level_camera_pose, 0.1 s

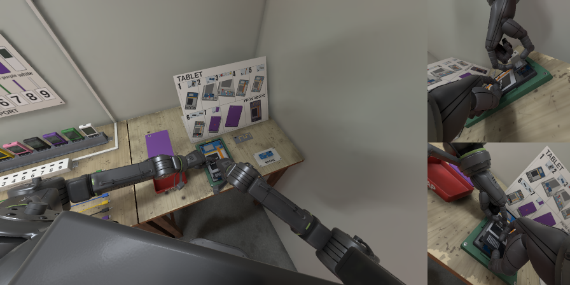R 32 614 284, -2 100 3, -36 -3 93, 11, tips 14 23 90, 14 56 92, 5 38 53, -8 36 47, -18 35 43. L -40 639 335, 30 93 19, -78 36 -52, 0, tips 27 -66 79, 25 -93 102, 5 -34 53, -8 -31 49, -19 -31 46. Base. Head 13 54. Camera 642, 0 81 58, 100 0 0
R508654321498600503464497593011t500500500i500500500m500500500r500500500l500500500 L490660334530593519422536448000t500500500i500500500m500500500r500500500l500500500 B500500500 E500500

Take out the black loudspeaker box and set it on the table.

R508653321499600503464497593000t500503499i501494498m500499503r500499503l500499502 L490662334527595518421533448000i498520505r500500501
